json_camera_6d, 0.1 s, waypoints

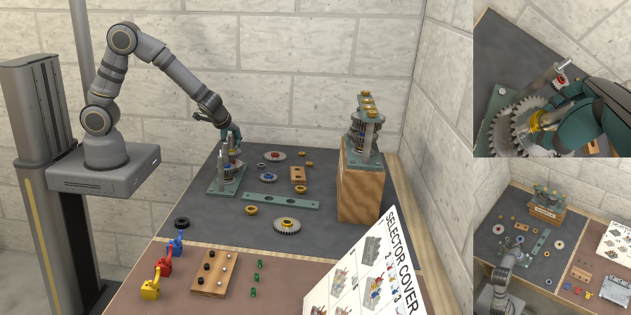R -21 -35 1403, 0 91 41, 67 -31 68, 26, tips 12 19 104, 19 58 106, 4 58 105. Base. Camera 1478, 0 -91 -41
{"arm": {"position": [-0.021, -0.035, 1.403], "rotation": [-0.744, -0.270, 0.611, 0.668, -0.307, 0.678], "gripper": 0.026, "thumb": [0.012, 0.019, 0.104], "index": [0.019, 0.058, 0.106], "middle": [0.004, 0.058, 0.105]}, "base": [0.000, 0.000, 0.000]}

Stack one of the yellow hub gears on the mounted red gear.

{"arm": {"position": [-0.022, -0.025, 1.408], "rotation": [-0.743, -0.275, 0.610, 0.669, -0.306, 0.677], "gripper": 0.011, "thumb": [0.015, 0.054, 0.088], "index": [0.017, 0.037, 0.098], "middle": [0.004, 0.039, 0.097]}, "base": [-0.001, -0.001, 0.000]}
